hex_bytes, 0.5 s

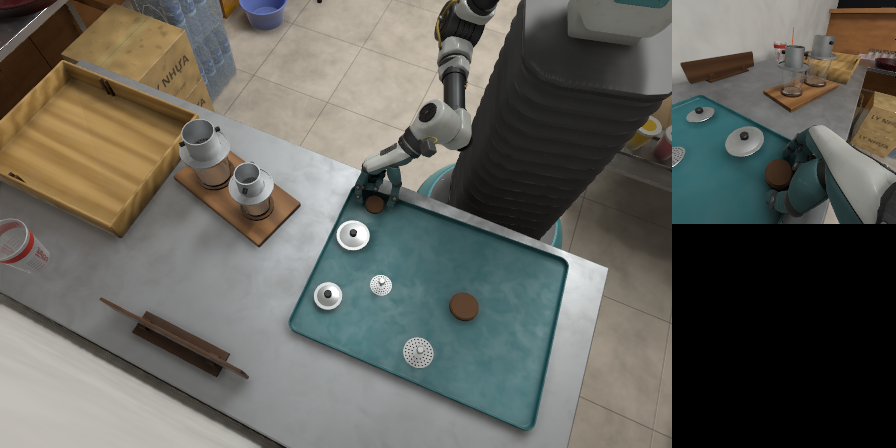R 87 922 529, -8 84 -54, -99 0 15, 34, tips 15 14 125, 15 81 125, 6 44 74, -10 40 66, -22 39 60. Base. Camera 943, 0 89 45, 100 0 0

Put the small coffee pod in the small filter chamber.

7F77FE81A800800800C478048907FD80276F802800800800800800800800800800800800800
